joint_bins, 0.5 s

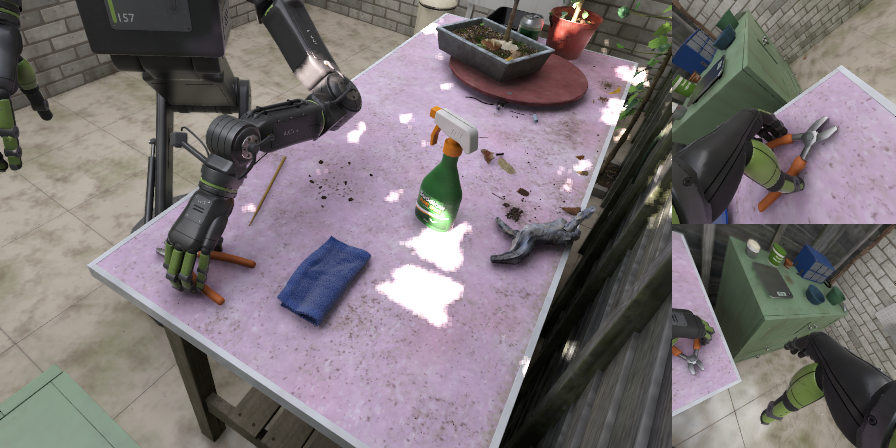R joints 96 26 -75 98 -118 93 -113, 535 -63 242, 0 0 -100, 100 0 0, 96, tips 15 -12 123, 21 106 124, 4 106 125, -13 107 122, -28 104 102. L joints 48 32 -47 89 50 -67 6, 570 134 14, 1 0 -100, -83 55 -1, 73, tips 15 1 124, 21 -84 125, 4 -90 125, -12 -88 122, -27 -86 110. Torso joints 314. Camera 1092 301 609, -72 8 -69, 6 100 6

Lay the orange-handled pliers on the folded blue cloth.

128 128 128 128 128 128 128 255 128 128 128 128 128 128 128 128 128 128 128 128 128 128 128 128 128 128 128 128 128 128 175 128 128 128 128 131 128 128 134 128 128 125 128 128 128 128 128
